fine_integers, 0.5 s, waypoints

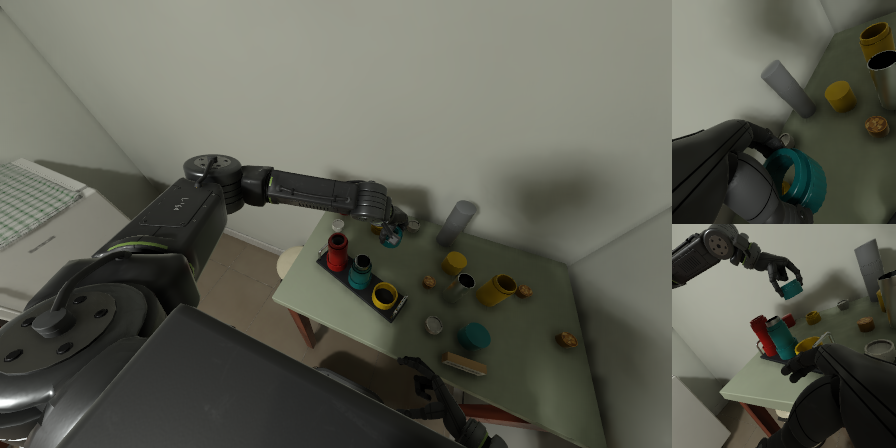R 198 -87 102, -17 92 -34, 98 18 0, 76, tips 13 -5 104, 20 84 105, 5 84 105, -8 34 56, -18 33 50. L 511 30 177, 0 0 -100, -86 51 0, 52, tips 13 -8 105, 20 -73 105, 5 -73 105, -9 -36 47, -18 -35 43. Base. Head 23 52. Camera 122 29 678, 57 24 -78, 39 -92 0
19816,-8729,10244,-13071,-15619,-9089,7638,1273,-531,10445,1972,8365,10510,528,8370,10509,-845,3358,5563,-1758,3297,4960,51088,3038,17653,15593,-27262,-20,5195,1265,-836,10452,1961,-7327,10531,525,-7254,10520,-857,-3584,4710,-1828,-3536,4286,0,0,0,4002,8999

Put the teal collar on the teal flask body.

27443,-5646,10699,-13735,-15174,-9540,7638,1307,-559,10439,1958,8400,10547,531,8358,10509,-849,3357,5564,-1802,3291,4918,45449,6518,17844,17324,-26204,-26,3708,1416,-3633,9838,1906,-5869,10441,526,-5817,10197,-886,-3525,4692,-1795,-3536,4275,-3,-5,1,3999,8998
